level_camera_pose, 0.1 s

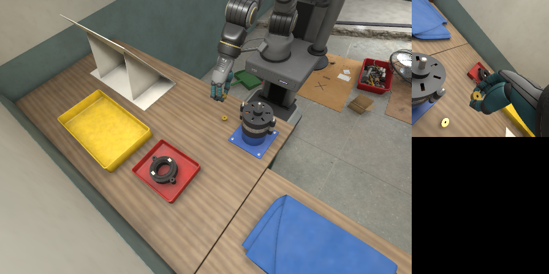R 6 451 432, 0 100 -1, -62 0 -79, 13, tips 13 25 104, 20 52 105, 5 50 105. Base. Camera 1420, -8 84 53, 100 10 0
R502613358500600499438500421013t500500500i500500500m500500500 B500500500

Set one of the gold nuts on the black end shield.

R514605351500600500438500422000t501515495i499494498m500493497
